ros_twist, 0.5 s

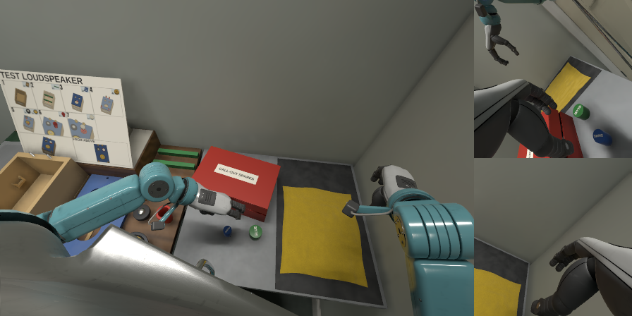R 440 -164 283, 25 -3 -97, 96 -10 25, 65, tips 15 7 124, 21 87 126, 4 87 125. L 308 157 153, 22 -11 -97, -26 95 -17, 60, tips 15 -9 125, 22 -84 126, 4 -84 126. Base. Head 24 53. Camera 106 30 719, 56 24 -79, 40 -92 0

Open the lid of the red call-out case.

right_twist: {linear: {x: 0.000, y: 0.000, z: 0.000}, angular: {x: 0.00, y: 0.00, z: 0.00}}
right_gripper: {position: 0.065}
right_thumb: {thumb_x: 0.000, thumb_y: 0.000, thumb_z: 0.000}
right_index: {index_x: 0.000, index_y: 0.000, index_z: 0.000}
right_middle: {middle_x: 0.000, middle_y: 0.000, middle_z: 0.000}
left_twist: {linear: {x: 0.013, y: 0.013, z: -0.015}, angular: {x: -0.34, y: -0.33, z: 0.57}}
left_gripper: {position: 0.060}
left_thumb: {thumb_x: 0.000, thumb_y: 0.000, thumb_z: 0.000}
left_index: {index_x: 0.000, index_y: 0.000, index_z: 0.000}
left_middle: {middle_x: 0.000, middle_y: 0.000, middle_z: 0.000}
cmd_vel: {linear: {x: 0.000, y: 0.000}, angular: {z: 0.000}}
head: {pan: 0.00, tilt: 0.00}
